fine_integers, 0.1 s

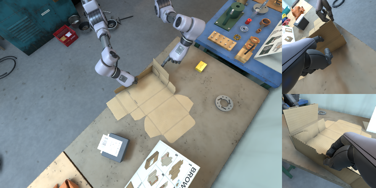R 601 -16 62, -29 37 -88, 80 61 0, 0, tips 17 41 124, 21 54 125, 5 51 125, -12 43 55, -28 40 50. L 563 249 113, -8 14 -99, -49 86 16, 0, tips 33 -78 95, 30 -141 98, 5 -40 64, -11 -38 59, -27 -35 56. Base. Camera 994 -25 802, -35 3 -93, 22 97 -5
60074,-1566,6171,-11912,-24059,-2975,0,1689,4136,12440,2104,5399,12491,500,5055,12483,-1179,4294,5527,-2776,4019,5034,56275,24910,11314,7874,-29926,-2341,0,3304,-7820,9479,3009,-14146,9812,500,-4012,6410,-1124,-3767,5862,-2658,-3508,5570,0,0,0

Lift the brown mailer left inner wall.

59736,-1712,5376,-11944,-24032,-2841,0,2177,8060,10131,1901,3488,11539,500,3110,11221,-1163,4250,5566,-2755,4026,5028,56116,24755,11125,7874,-29914,-2361,0,3300,-7825,9475,2915,-13589,10462,500,-4009,6473,-1107,-3771,5854,-2649,-3515,5631,3,-12,1
